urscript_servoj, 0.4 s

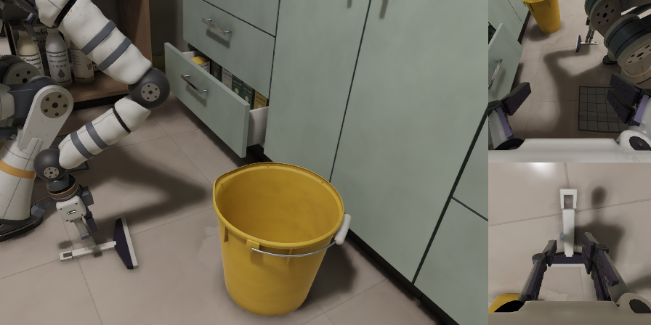R joints 90 31 14 110 -14 74 0, 117 -296 57, 19 -8 -98, 40 92 0, 44. L joints 169 -2 -36 130 70 -78 -26, 339 186 398, -9 -76 -64, -96 24 -14, 120. Torso joints 22. Camera -205 -1077 818, 62 55 -55, 69 -72 7
servoj([1.5657, 0.5337, 0.2362, 1.9155, -0.2482, 1.2832, -0.0081]) # right
rq_move(162) # right
servoj([2.9576, -0.0414, -0.6247, 2.2683, 1.2265, -1.3626, -0.4553]) # left
rq_move(0) # left
set_torso([0.022])

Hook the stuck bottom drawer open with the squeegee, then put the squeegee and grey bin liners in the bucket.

servoj([1.5139, 0.4985, 0.2644, 1.7712, -0.2342, 1.1946, 0.0200]) # right
rq_move(247) # right
